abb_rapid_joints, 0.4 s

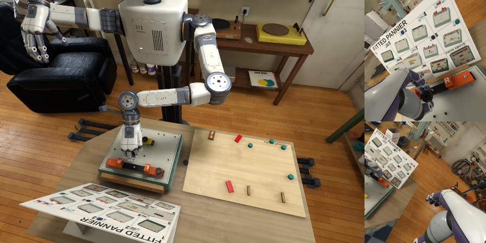R joints 113 69 -67 128 -88 101 -122, 408 -265 451, 0 0 -100, 100 0 0, 96, tips 15 -12 123, 21 106 124, 4 106 125, -13 107 122, -28 104 102. L joints 76 22 -87 96 39 -86 87, 603 40 147, 2 -1 -100, -98 -20 -2, 20, tips 16 -31 124, 23 -65 125, 7 -66 124, -10 -43 56, -22 -42 51. Torso joints 786. Base. Camera 889 315 772, -61 -13 -78, -21 98 -1
T_ROB_R: MoveAbsJ [113.4,69.2,-67.5,128.1,-87.7,100.7,-121.9], vmax, fine, tool0;
T_ROB_R: g_MoveTo 96.0;
T_ROB_R: Set_thumb [15.0,-12.0,123.1];
T_ROB_R: Set_index [21.1,105.7,124.2];
T_ROB_R: Set_middle [4.0,106.3,125.3];
T_ROB_R: Set_ring [-12.5,106.7,121.6];
T_ROB_R: Set_little [-28.1,104.4,102.2];
T_ROB_L: MoveAbsJ [76.2,22.4,-87.0,95.9,39.1,-85.6,87.0], vmax, fine, tool0;
T_ROB_L: g_MoveTo 20.0;
T_ROB_L: Set_thumb [16.2,-30.7,123.6];
T_ROB_L: Set_index [23.3,-65.2,124.9];
T_ROB_L: Set_middle [6.8,-66.2,124.4];
T_ROB_L: Set_ring [-9.8,-42.9,55.8];
T_ROB_L: Set_little [-21.9,-41.6,50.6];
Set_torso [785.5];
Set_base [0.0,0.0,0.0];

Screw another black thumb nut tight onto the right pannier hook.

T_ROB_R: MoveAbsJ [113.4,69.2,-67.4,128.1,-87.7,100.7,-121.8], vmax, fine, tool0;
T_ROB_L: MoveAbsJ [76.6,5.6,-88.0,76.8,38.5,-84.0,88.3], vmax, fine, tool0;
T_ROB_L: g_MoveTo 5.1;
T_ROB_L: Set_thumb [17.8,-41.9,120.5];
T_ROB_L: Set_index [22.5,-59.3,123.8];
T_ROB_L: Set_middle [6.6,-61.2,122.6];
T_ROB_L: Set_ring [-9.9,-43.1,55.8];
T_ROB_L: Set_little [-21.2,-40.7,51.2];
Set_base [0.0,-0.1,0.0];
